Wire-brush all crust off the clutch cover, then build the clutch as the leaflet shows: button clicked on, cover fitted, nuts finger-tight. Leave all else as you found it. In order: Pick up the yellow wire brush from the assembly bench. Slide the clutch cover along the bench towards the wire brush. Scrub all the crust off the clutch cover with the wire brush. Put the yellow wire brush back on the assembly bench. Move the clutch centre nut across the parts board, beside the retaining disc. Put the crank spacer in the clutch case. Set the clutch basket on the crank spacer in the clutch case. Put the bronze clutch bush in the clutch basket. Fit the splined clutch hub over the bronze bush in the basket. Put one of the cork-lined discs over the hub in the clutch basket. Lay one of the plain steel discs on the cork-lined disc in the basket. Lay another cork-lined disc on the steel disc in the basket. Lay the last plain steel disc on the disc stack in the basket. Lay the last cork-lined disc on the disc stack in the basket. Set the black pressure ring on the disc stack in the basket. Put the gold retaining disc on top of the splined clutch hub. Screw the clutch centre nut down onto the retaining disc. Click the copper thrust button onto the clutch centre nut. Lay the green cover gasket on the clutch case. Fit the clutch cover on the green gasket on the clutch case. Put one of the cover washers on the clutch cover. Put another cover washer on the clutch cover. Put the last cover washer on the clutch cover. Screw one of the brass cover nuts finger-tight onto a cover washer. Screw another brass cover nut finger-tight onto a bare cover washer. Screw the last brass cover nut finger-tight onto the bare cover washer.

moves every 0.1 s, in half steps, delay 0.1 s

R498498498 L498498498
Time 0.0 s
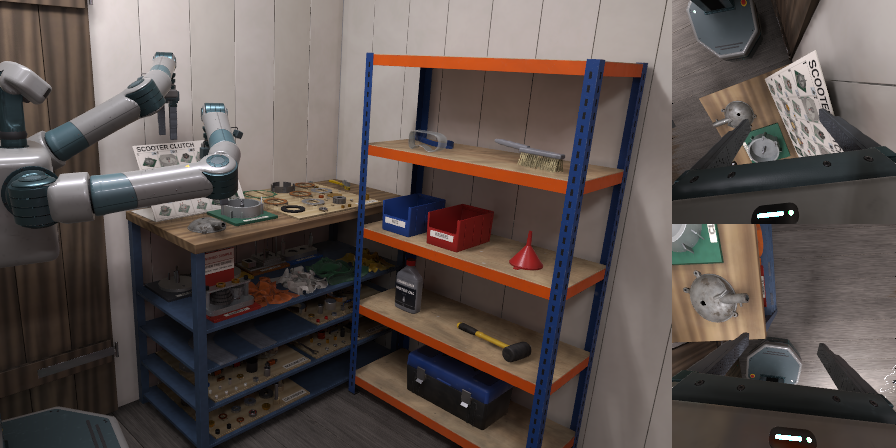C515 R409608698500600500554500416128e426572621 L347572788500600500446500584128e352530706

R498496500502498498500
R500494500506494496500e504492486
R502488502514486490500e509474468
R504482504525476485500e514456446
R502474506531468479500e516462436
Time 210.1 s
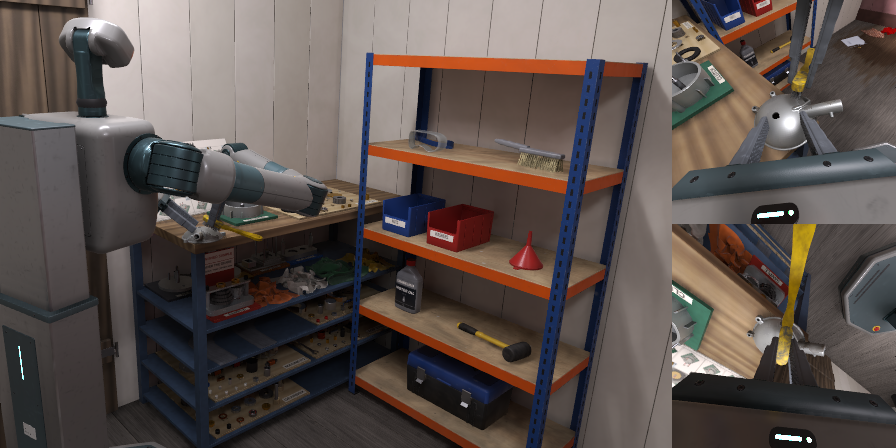C515 R403632712469592524470514406021e484587639 L387638720575565511514500401059e258561714

R492496488486540494500
R494496488484540493500
R492494488484540493500
R492494486486540494500
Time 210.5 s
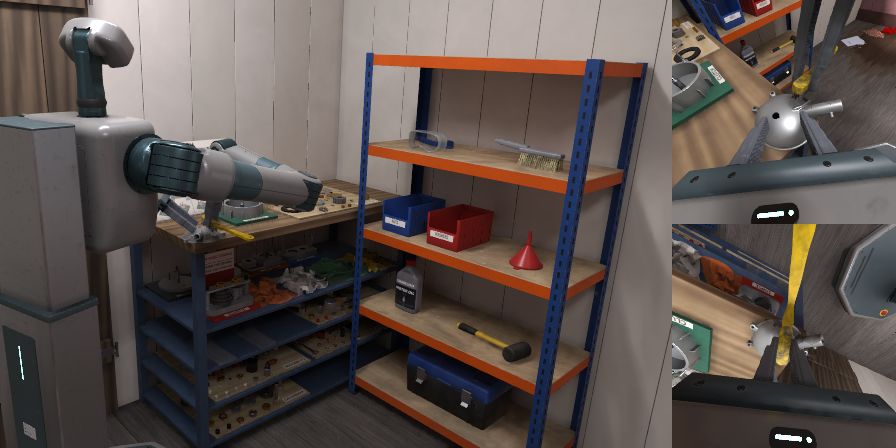C515 R401631710478595522448508415021e480585643 L387638720575565511514500401059e258561714

R492496486486540494500
R492498486486538494500
R494506490488530494500
R494514494492522496500
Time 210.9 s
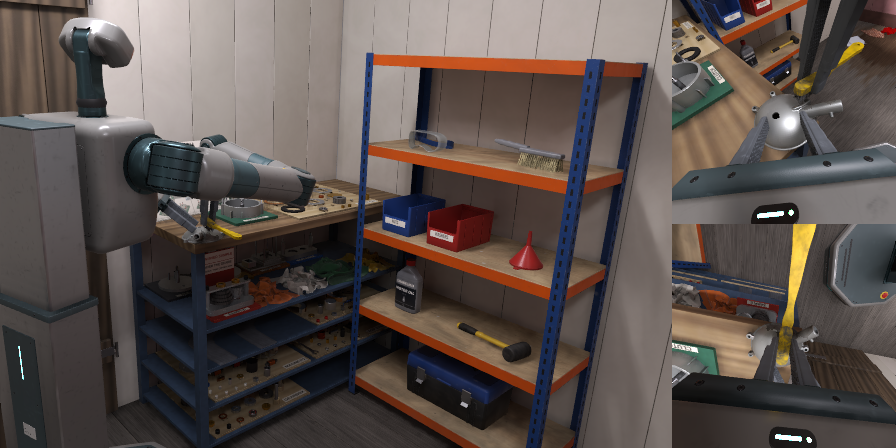C515 R400631708487598517428503430021e475583647 L387638720575565511514500401059e258561714

R496522500496512498500
R494522506
R481512523
R473500535
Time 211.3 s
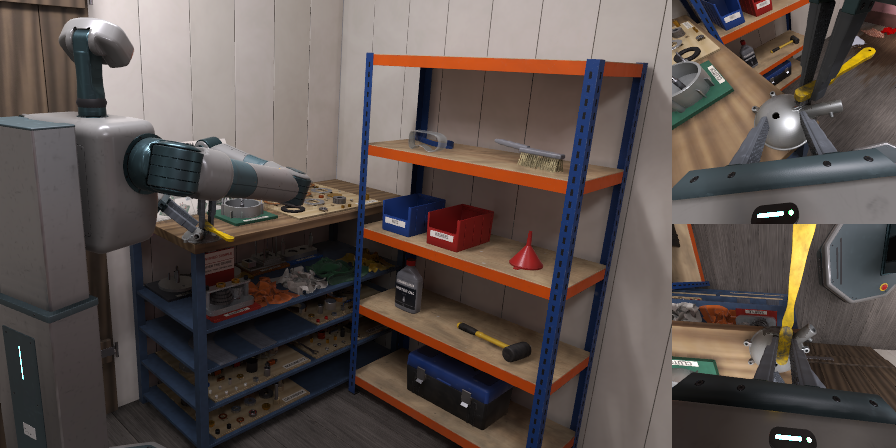C515 R398634707491598515422502438021e472584649 L387638720575565511514500401059e258561714

R490502514500500500500
R519510479
R542516447
R548518444
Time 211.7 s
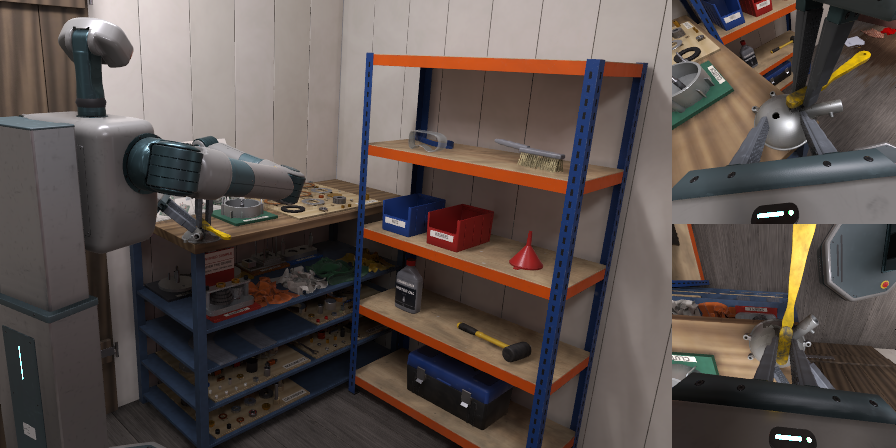C515 R396634710491599515421502438021e469583650 L387638720576565511514500401059e258562714

R519510479
R483500521
R458492551
R456492555
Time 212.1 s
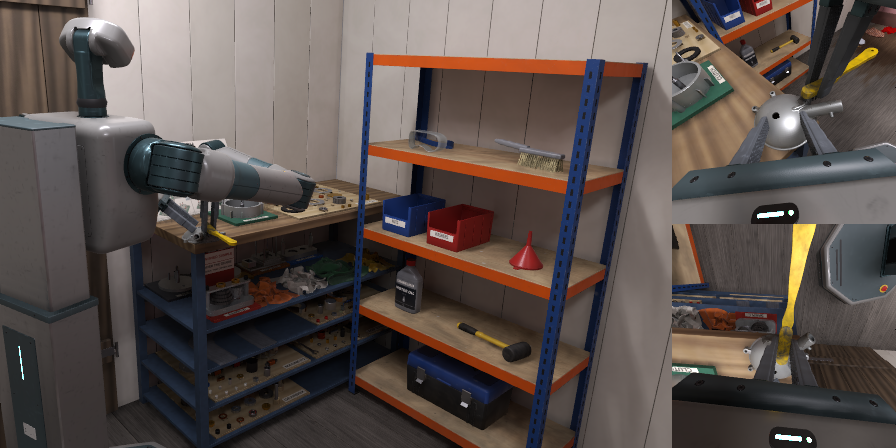C515 R400635705490598515421502438021e474585647 L387638720575565511514500401059e258561714

R485500520
R519510477
R544516447
R546518443
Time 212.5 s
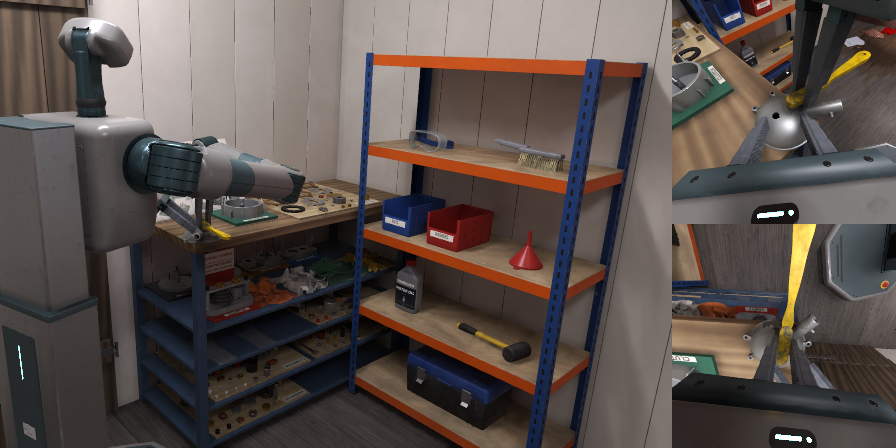C515 R396634710491599515421502438021e470583650 L387638720576565511514500401059e258562714

R519510479
R483500519
R460494551
R456492555
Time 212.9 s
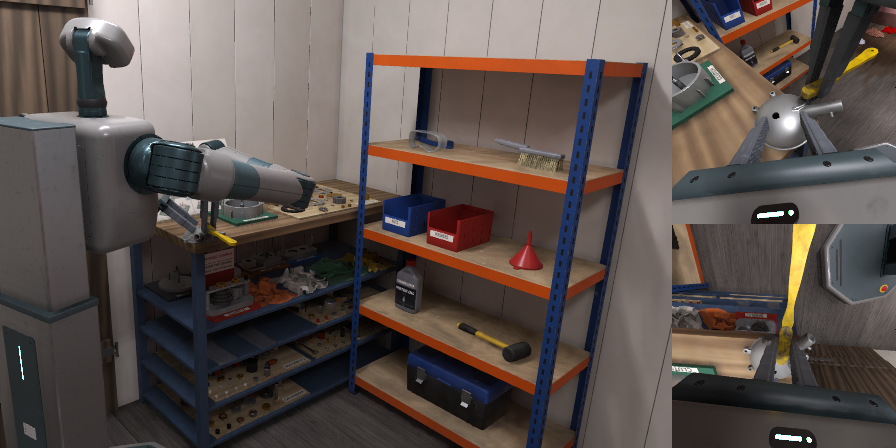C515 R400635705491598515421502438021e474584647 L387638720575565511514500401059e258561714

R485500520
R519510479e523520481
R544516447
R546518443
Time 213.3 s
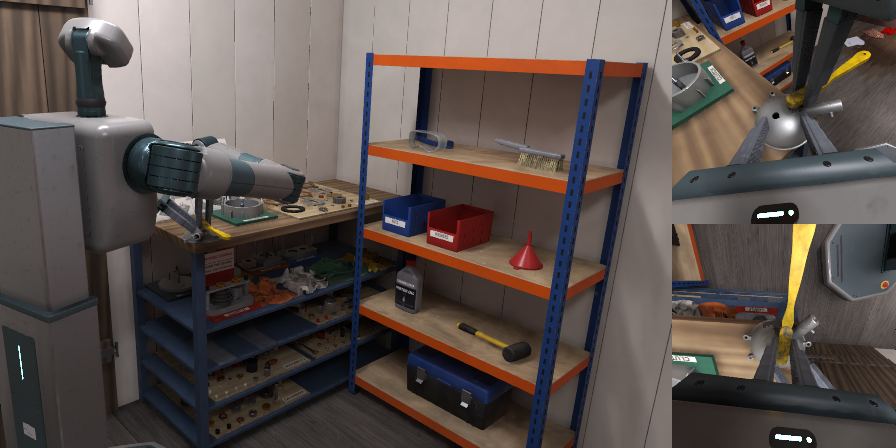C515 R396634710491599515421502438021e470583650 L387638720576565511514500401059e258562714

R517510479
R485500518
R477498529
hold
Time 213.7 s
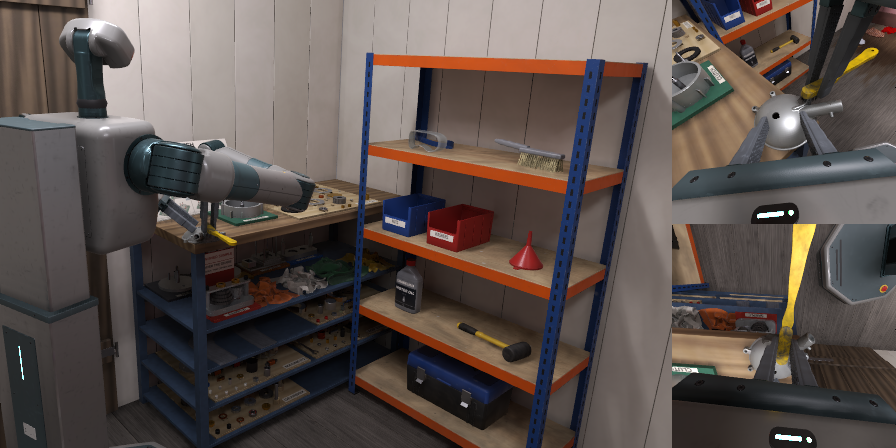C515 R400635705491598515421502438021e474585647 L387638720575565511514500401059e258561714

hold
hold
R483500521
R473496537
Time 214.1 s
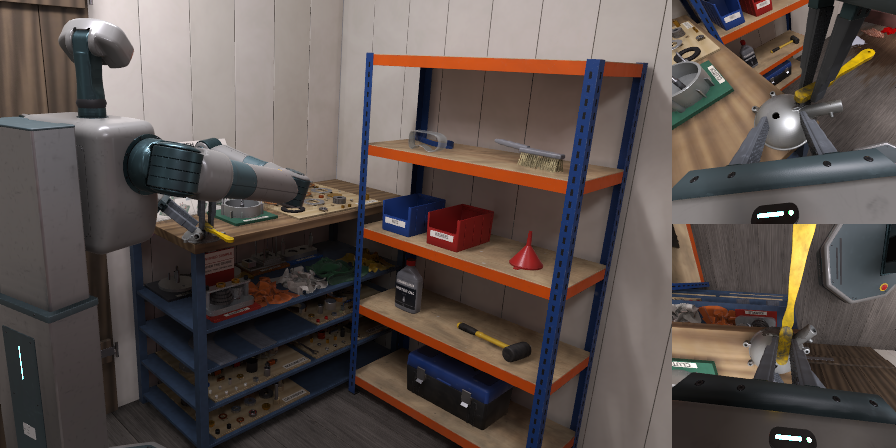C515 R398634707491599515421502438021e472584648 L387638720575565511514500401059e258562714

R485502518
R517510479
R542516447
R548518442
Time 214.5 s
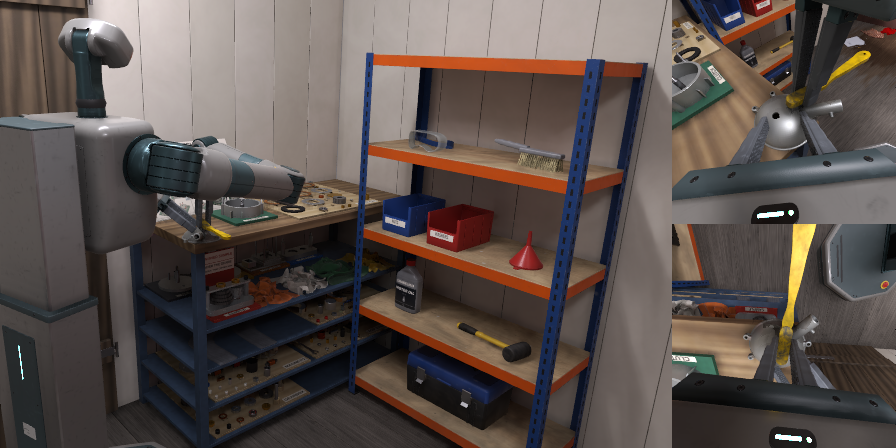C515 R396634710491599514421502438021e469583650 L387638720576565511514500401059e258562714

R519510479
R485498518
R477484527
R487474516
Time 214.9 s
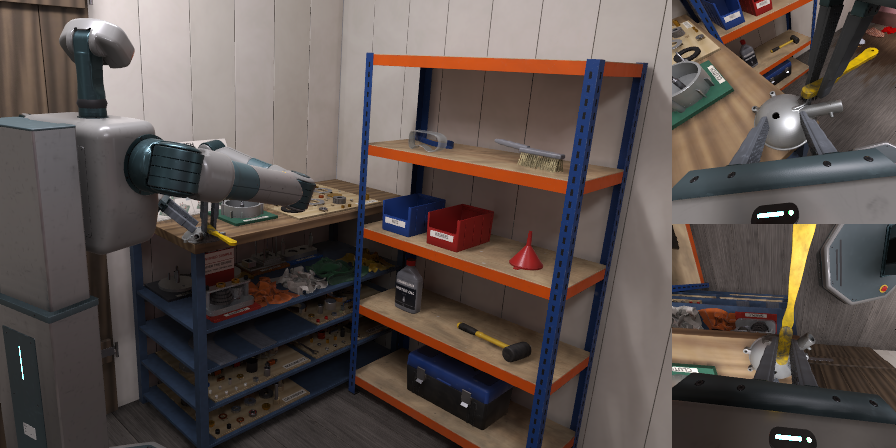C515 R400635705491598515421502438021e474585647 L387638720575565511514500401059e258561714

R502466498504500502500
R510464492508498508500
R512480492517496517500
R514500494525494523500
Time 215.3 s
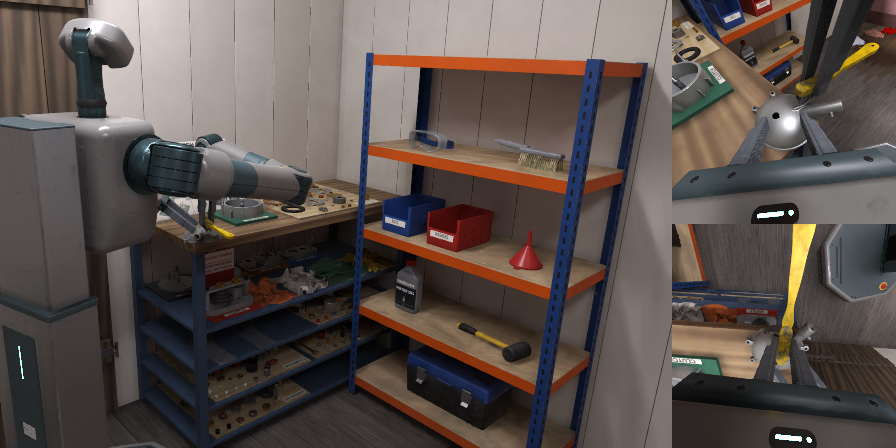C515 R399630707489598517422502438021e474582648 L387638720575565511514500401059e258562714

R516516495529494527500
R516518495531494529500
R516518495531494529500
R514516494533492529500
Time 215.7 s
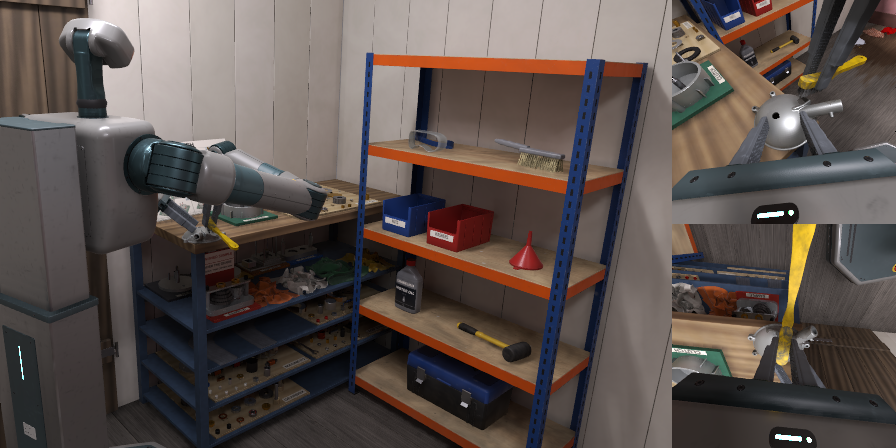C515 R402631706474591532424501435021e485591636 L387638720575565511514500401059e258561714

R516516495533492529500
R516514495533494529500
R518514493531494529500
R516514493531494529500
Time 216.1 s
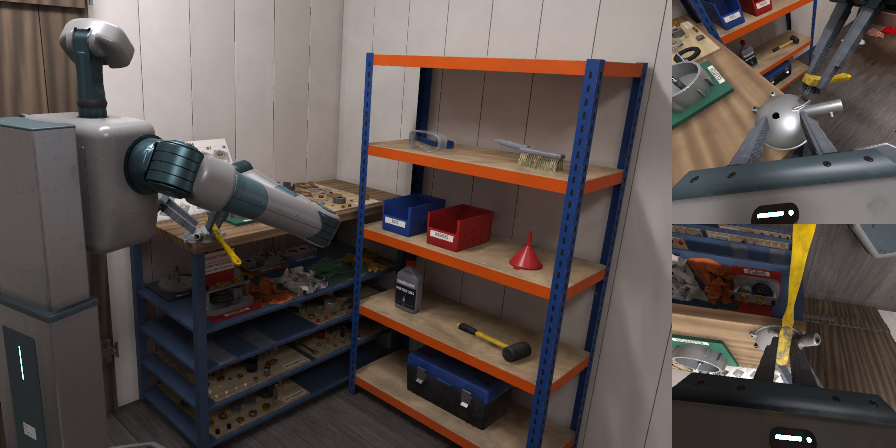C515 R404634705456576548427501432021e494604618 L387638720575565511514500401059e258561714

R516514493533492529500
R516512491533492529500
R518512491533494529500
R518510491531494527500
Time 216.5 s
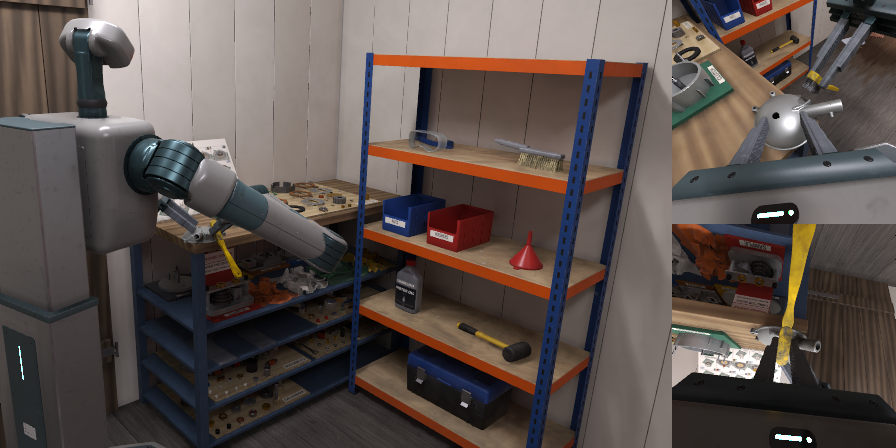C515 R407637704442557558430501429021e498614599 L387638720575565511514500401059e258561714

R516512493529494527500
R512512498527496523500
R500512510517498517500e495514484
R483512519510500508500e486512512
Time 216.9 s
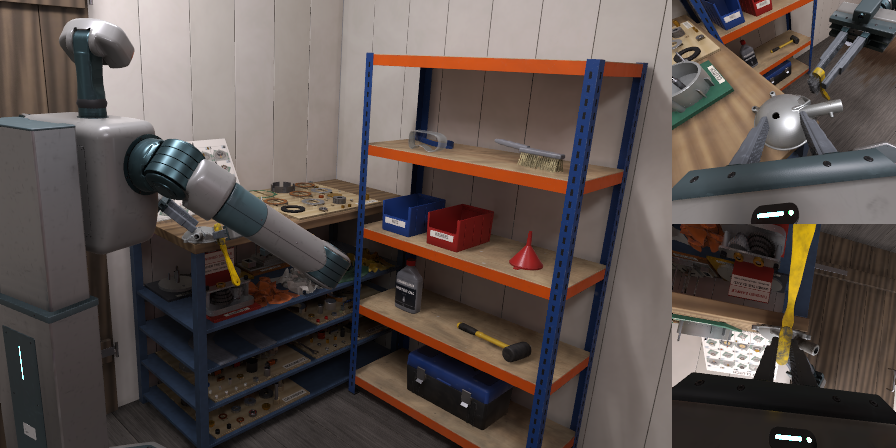C515 R410639702431534564432503426021e500619586 L387638720575565511514500401059e258561714

R475510523
R477504521
R481480517
R486462512
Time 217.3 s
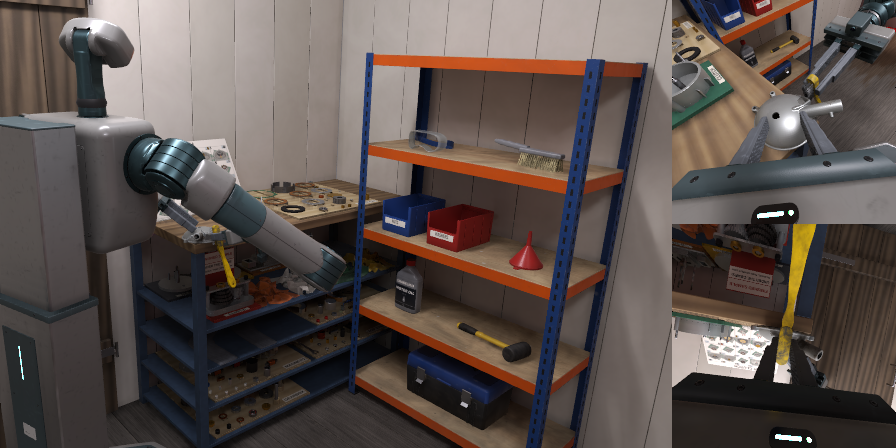C515 R407641706430529566432504426021e497621589 L387638720575565511514500401059e258561714

R492484506
R500524498
R510558492
R510564490
